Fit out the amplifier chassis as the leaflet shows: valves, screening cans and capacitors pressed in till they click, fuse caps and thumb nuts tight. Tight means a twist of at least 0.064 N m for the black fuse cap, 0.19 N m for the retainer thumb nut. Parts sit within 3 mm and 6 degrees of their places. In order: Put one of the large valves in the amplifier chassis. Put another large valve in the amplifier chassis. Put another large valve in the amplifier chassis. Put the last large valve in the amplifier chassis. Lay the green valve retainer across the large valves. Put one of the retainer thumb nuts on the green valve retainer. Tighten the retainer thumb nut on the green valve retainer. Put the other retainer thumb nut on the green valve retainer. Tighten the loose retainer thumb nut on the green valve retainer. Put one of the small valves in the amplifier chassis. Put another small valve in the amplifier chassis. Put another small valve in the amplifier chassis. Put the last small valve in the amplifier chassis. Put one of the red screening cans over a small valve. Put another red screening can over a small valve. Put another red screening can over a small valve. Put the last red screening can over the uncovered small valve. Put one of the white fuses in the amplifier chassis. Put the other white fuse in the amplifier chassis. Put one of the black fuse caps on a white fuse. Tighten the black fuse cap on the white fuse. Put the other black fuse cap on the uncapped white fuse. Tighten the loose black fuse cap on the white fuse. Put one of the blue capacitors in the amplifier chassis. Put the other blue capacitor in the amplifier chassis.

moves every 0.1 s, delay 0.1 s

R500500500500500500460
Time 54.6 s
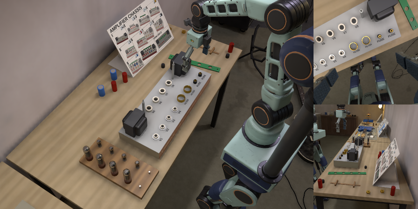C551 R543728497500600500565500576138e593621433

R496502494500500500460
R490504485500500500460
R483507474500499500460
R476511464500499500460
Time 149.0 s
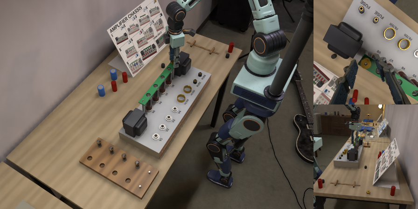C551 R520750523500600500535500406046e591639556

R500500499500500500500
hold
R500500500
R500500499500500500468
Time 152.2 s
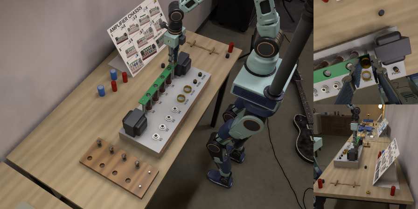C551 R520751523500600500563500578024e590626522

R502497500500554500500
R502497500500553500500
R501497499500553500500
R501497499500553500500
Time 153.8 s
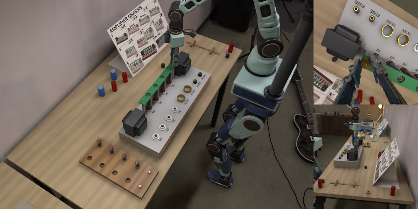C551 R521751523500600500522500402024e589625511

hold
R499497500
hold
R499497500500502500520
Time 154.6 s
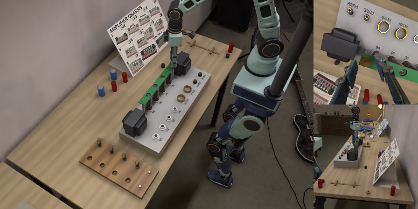C551 R520750523500600500508500400044e588625511

R501492501500491500500
R501485503500482500500
R503481513500471500500
R505483525500463500500
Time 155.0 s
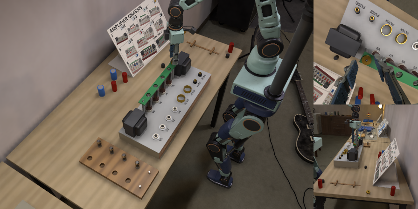C551 R520746524500600500527500404044e591624511

R508493539500460500500
R509504548500460500500e500502520
R509512552500460500500
R510516553500460500500
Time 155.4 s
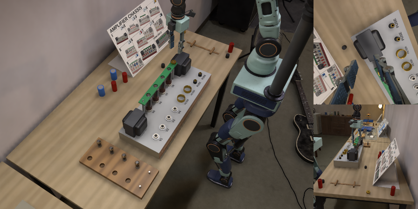C551 R524744542500600500577500436044e594624517

R510519551500461500500
R510519549501462500500
R510520549501462500500
R510521549501462500500
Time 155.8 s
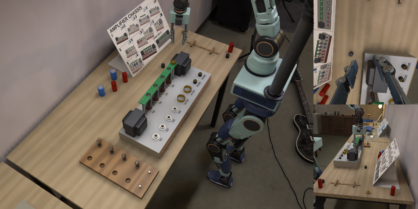C551 R528752565500600500600500491044e590627529

R509522550501462501500
R510523550500462501500
R509522548500463500500e501520540
R509522549501463500500
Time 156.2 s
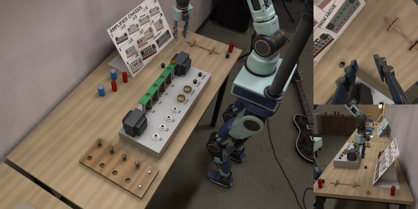C551 R533762587500600499588500547044e587634544

R510522549501463500500
R510522548501463501500
R509523549500463501500
R509523550500463500500
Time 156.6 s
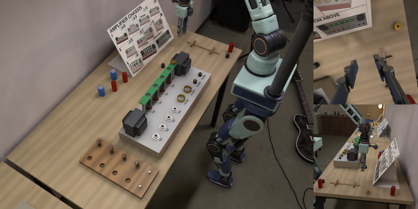C551 R537772609500600499549500587044e589645562

R510523550501462500500
R510522547501463501500
R508520541501468501500
R506519534501474500500
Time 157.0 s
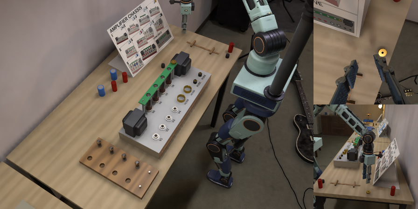C551 R541782630500600499496501600044e593660578

R504515524501482500500
R502511515501488500500
R501505507
hold
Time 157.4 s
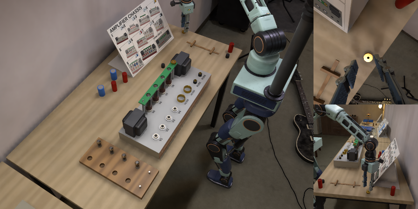C551 R543788639500600499472501596044e594672585

R500499500501500501500
hold
hold
R498509502500500500504
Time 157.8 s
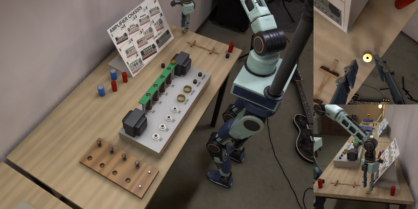C551 R543789640500600500471500596044e595671585

R496518505
R497519504
R499513501
R500506500
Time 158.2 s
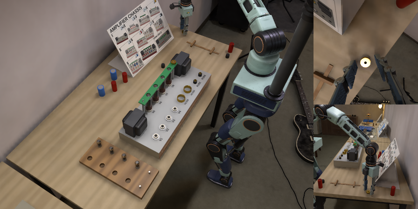C551 R542795641500600500471500596048e593676586

R500502500
hold
hold
R500499500500500500465
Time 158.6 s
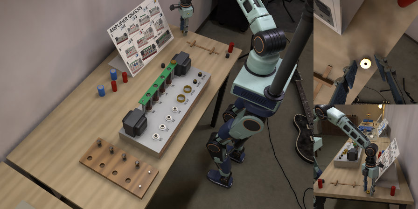C551 R542796641500600500471500596048e593677587

R500500500
R500500500
hold
hold
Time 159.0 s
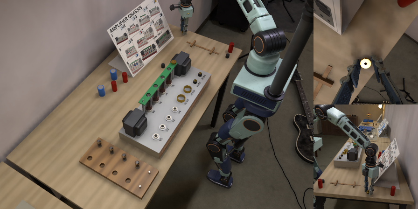C551 R542796641500600500471500596031e593677587

hold
R500498500
R500490500
R500480500
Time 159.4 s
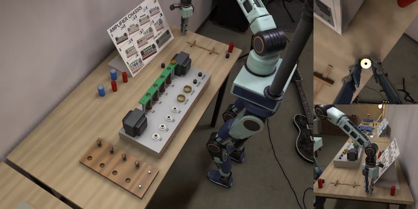C551 R542795641500600500471500596024e593677587

R500469500
R500463499e508481494
R500463499
R501468500
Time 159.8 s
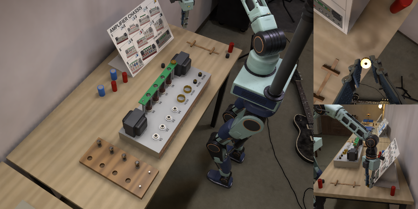C551 R542781641500600501471499596024e595670584

R500477500
R500484500
R500493500
hold
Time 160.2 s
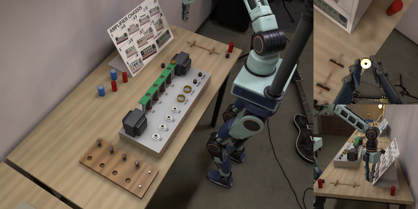C551 R542772641500600500471500596024e597664582

R500500500
hold
hold
B500503500
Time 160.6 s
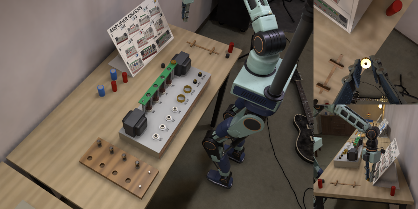C551 R542772641500600500471500596024e597664582

B499508500
B498513500
B498518500
B498523500
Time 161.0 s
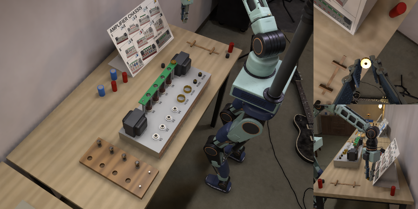C551 R541772637500600500471500596024e596664579

B497527500
B497530501
B497532501
B496535500
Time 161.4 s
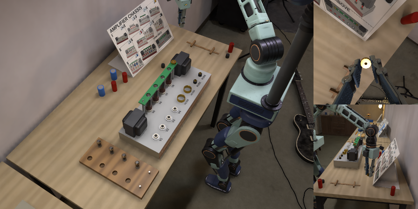C551 R535772626500600500470500596024e591664569

B496535500
B496536500
B496535500
B496533500
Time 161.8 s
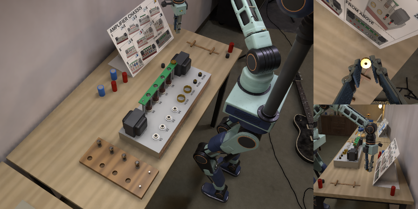C551 R528772611500600500470500596024e584664554

B497531501
B497528501
B498524500
R500500500 B498520500
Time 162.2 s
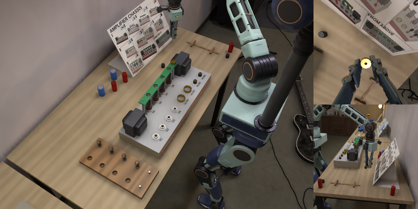C551 R523772600500600500470500595024e578664541

B498515500
B499510500
B500505500
hold
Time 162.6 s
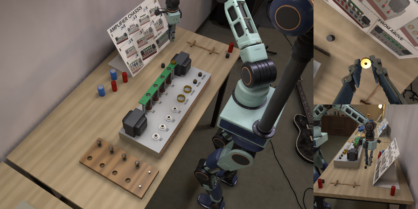C551 R520772593500600500470500595024e575664535

hold
hold
hold
R497495489500493500500
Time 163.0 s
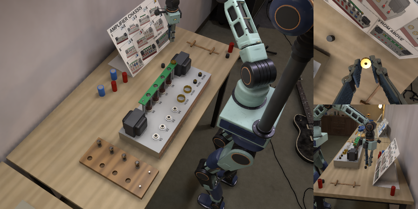C551 R520772594500600500470500595024e575664535

R494490477500484500500
R492484466500476500500
R489481458500471499500
R488479453499468499500
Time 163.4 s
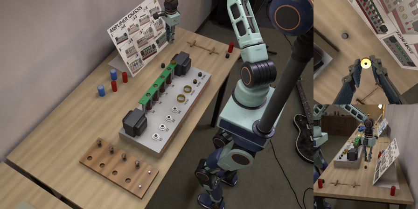C551 R517767582499600501445499584024e576658531

R487479451499466499500
R488480452499466500500
R488480451499466500500
R487481450499466499500
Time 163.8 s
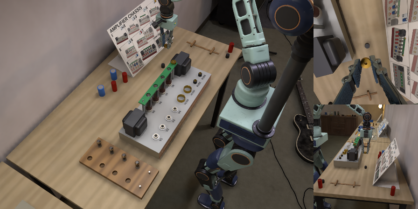C551 R511758561499600501411499546024e579647522

R486483449499465499500e504488488
R486486449498464499500
R487488449498464499500
R486489449499465500500
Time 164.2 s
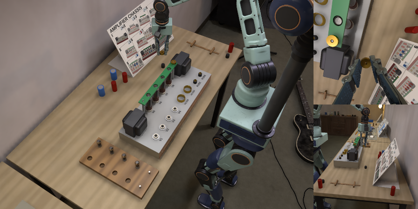C551 R505750538500600501400500493024e580640516

R486489448499465500500
R486491448499464500500
R486494449499464499500
R485495448499463499500
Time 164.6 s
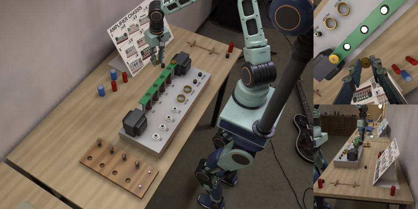C551 R499746515500600501419500441024e579637511

R485495447499463500500
R486496447499464500500
R486496447499464500500
R485495448499463500500e478510500
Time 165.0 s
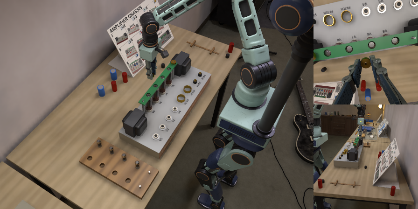C551 R493744491500600501463501407024e572638509

R485495449499464500500e476512500
R488498455499469500500
R490500462499474500500
R492501472499481500500
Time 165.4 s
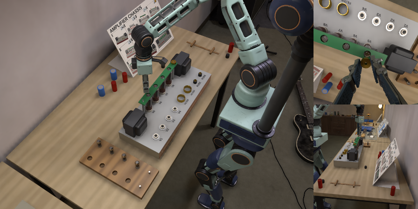C551 R487742470500600500514500401024e562643508

R495503482500487500500
R498503491
hold
R500500500499500500500
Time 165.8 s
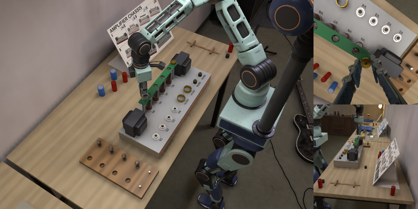C551 R485743463500600501530501405024e556645506

hold
hold
R499504496
R498508493
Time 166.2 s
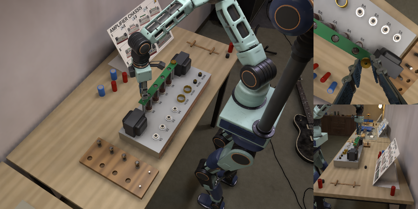C551 R485743463500600500530500405024e556646507

R498508495
R500505499
R501504500
R500505500
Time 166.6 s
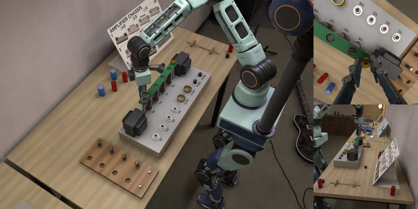C551 R484746461500600500530500405024e554647506

R499507500
R499508500
R500505500
R500502500500500501500
